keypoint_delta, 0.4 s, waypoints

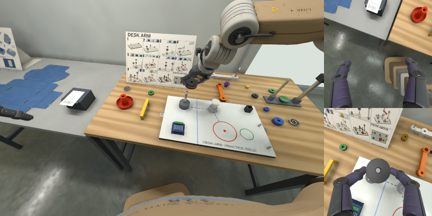R 142 345 462, -8 85 52, 99 0 15, 50, tips 0 -33 146, 0 33 147. L -420 244 166, -6 96 29, 98 0 22, 126, tips 0 75 146, 0 -74 147. Base. Head -13 49. Camera 1322, 0 75 66, 100 0 0

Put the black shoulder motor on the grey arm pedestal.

R481508475514499502485499497t500518495i500474492 L500500500
